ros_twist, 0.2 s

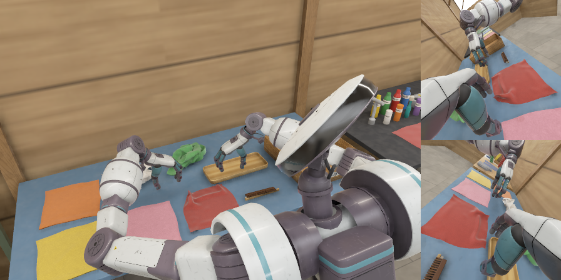R 798 -116 926, 0 1 -100, 27 96 1, 75, tips 21 10 153, 30 105 154, 6 106 155. L 801 194 944, 0 -4 -100, -14 99 -4, 75, tips 21 -10 153, 29 -105 155, 6 -106 155. Base. Camera -342 420 1898, 78 -30 -55, -38 -92 -4

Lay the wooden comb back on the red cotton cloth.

right_twist: {linear: {x: -0.017, y: -0.029, z: 0.018}, angular: {x: -0.05, y: 0.02, z: -0.26}}
right_gripper: {position: 0.075}
right_thumb: {thumb_x: 0.000, thumb_y: 0.000, thumb_z: 0.000}
right_index: {index_x: 0.000, index_y: 0.000, index_z: 0.000}
right_middle: {middle_x: 0.000, middle_y: 0.000, middle_z: 0.000}
left_twist: {linear: {x: -0.014, y: 0.051, z: 0.033}, angular: {x: 0.11, y: 0.01, z: 0.13}}
left_gripper: {position: 0.075}
left_thumb: {thumb_x: 0.000, thumb_y: 0.000, thumb_z: 0.000}
left_index: {index_x: 0.000, index_y: 0.000, index_z: 0.000}
left_middle: {middle_x: 0.000, middle_y: 0.000, middle_z: 0.000}
cmd_vel: {linear: {x: 0.000, y: 0.000}, angular: {z: 0.00}}
